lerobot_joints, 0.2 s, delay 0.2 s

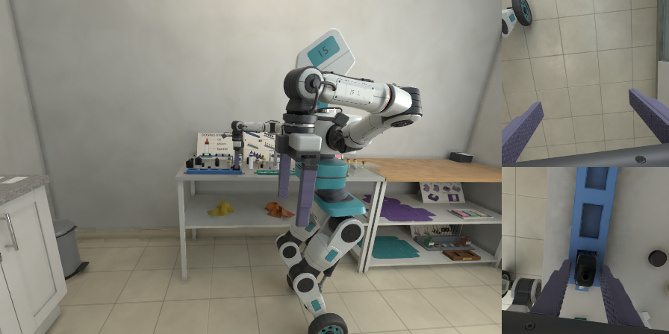R joints 59 71 -58 105 -98 95 35, 422 -393 54, 0 0 -100, -7 -100 0, 42. L joints -12 115 11 72 114 -95 -12, 386 600 244, 0 0 -100, 0 100 0, 128. Torso joints 314. Base. Camera 555 1061 469, -15 -95 -28, -99 14 4
{"right_j1.pos": 59.5, "right_j2.pos": 71.2, "right_j3.pos": -58.0, "right_j4.pos": 105.1, "right_j5.pos": -98.4, "right_j6.pos": 95.2, "right_j7.pos": 34.7, "right_grip.pos": 33, "left_j1.pos": -12.3, "left_j2.pos": 115.4, "left_j3.pos": 10.8, "left_j4.pos": 71.6, "left_j5.pos": 114.4, "left_j6.pos": -95.2, "left_j7.pos": -12.0, "left_grip.pos": 100, "t1.pos": 313.9, "forward.pos": 0.0, "left.pos": 0.0, "turn_left.pos": 0.0}

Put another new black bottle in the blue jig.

{"right_j1.pos": 65.6, "right_j2.pos": 75.6, "right_j3.pos": -53.0, "right_j4.pos": 105.1, "right_j5.pos": -92.5, "right_j6.pos": 104.2, "right_j7.pos": 30.7, "right_grip.pos": 35, "left_j1.pos": -12.2, "left_j2.pos": 115.4, "left_j3.pos": 10.8, "left_j4.pos": 71.7, "left_j5.pos": 114.4, "left_j6.pos": -95.2, "left_j7.pos": -12.0, "left_grip.pos": 100, "t1.pos": 313.9, "forward.pos": 0.0, "left.pos": 0.0, "turn_left.pos": 0.0}
